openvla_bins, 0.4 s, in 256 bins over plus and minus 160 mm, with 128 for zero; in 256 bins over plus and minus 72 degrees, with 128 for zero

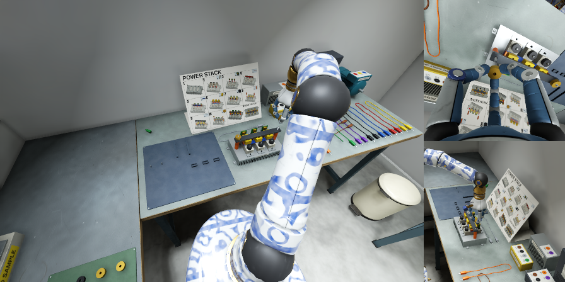R 306 -102 770, 0 66 75, -98 14 -12, 19, tips 0 -18 146, 16 9 146, -14 8 146. Base. Camera 690, 0 -65 -76

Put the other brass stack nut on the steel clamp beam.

128 132 133 128 127 127 8 128 125 129 131 130 130 124 131 130 128 128 128
